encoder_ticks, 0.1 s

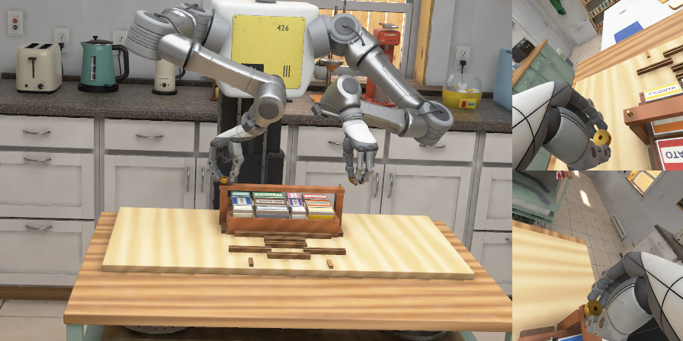R joints 85 42 -93 106 107 -102 -149, 534 -175 142, 0 0 -100, -67 -74 1, 17, tips 16 33 134, 26 67 135, 7 67 135, -11 47 60. L joints 37 43 -56 133 18 -108 89, 538 167 141, 0 0 -100, -96 -29 0, 17, tips 16 -33 134, 26 -68 136, 7 -66 135, -11 -46 61. Torso joints 828. Base. Camera 2474 -484 715, -94 19 -27, 18 98 5
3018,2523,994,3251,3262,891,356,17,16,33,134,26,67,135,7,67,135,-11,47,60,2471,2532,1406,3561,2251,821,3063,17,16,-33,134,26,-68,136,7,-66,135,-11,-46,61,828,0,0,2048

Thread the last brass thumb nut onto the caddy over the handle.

3018,2523,995,3251,3262,891,356,2,15,51,128,25,59,132,7,58,131,-11,47,60,2553,2462,1382,3500,2289,734,3162,2,17,-50,129,24,-59,133,7,-58,132,-11,-47,60,828,0,0,2048
